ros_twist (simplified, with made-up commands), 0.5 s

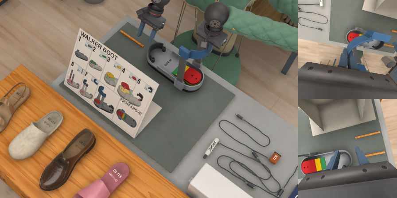R 597 -109 186, 45 -7 -89, -16 -99 0, 48. L 606 183 323, -1 0 -100, -17 -99 0, 6. Camera 1565 444 1673, -42 -22 -88, -51 86 2

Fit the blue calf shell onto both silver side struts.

right_twist: {linear: {x: 0.000, y: 0.000, z: 0.000}, angular: {x: 0.00, y: 0.00, z: 0.00}}
right_gripper: {position: 0.048}
left_twist: {linear: {x: -0.005, y: -0.001, z: -0.031}, angular: {x: -0.02, y: -0.01, z: 0.02}}
left_gripper: {position: 0.000}
